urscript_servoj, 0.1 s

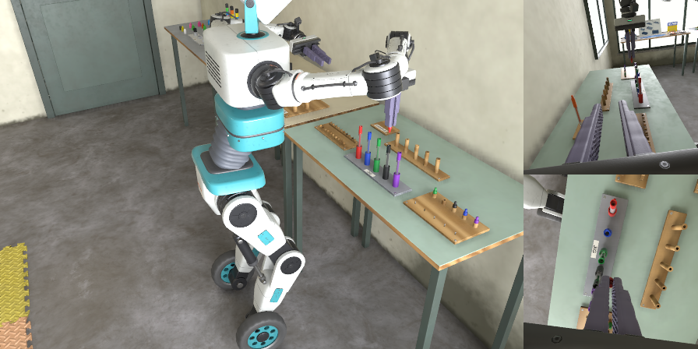R joints 114 52 -105 107 104 -89 134, 438 -247 198, 1 -1 -100, 99 16 1, 6. L joints 68 83 -79 97 -14 63 -95, 448 250 243, 20 -95 -24, -98 -21 0, 26. Torso joints 334. Base. Camera -386 -1405 890, 26 80 -54, 94 -34 -4
servoj([1.9814, 0.9106, -1.8368, 1.8744, 1.8137, -1.5568, 2.3342]) # right
rq_move(244) # right
servoj([1.1892, 1.4462, -1.3783, 1.6860, -0.2530, 1.0959, -1.6503]) # left
rq_move(204) # left
set_torso([0.334])
set_base([0.000, 0.000, 0.0000])

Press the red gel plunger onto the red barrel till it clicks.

servoj([1.9722, 0.7792, -1.7997, 1.9215, 1.8507, -1.5248, 2.5089]) # right
rq_move(255) # right
servoj([1.1891, 1.4468, -1.3785, 1.6864, -0.2524, 1.0957, -1.6511]) # left
set_base([0.000, 0.000, -0.0001])
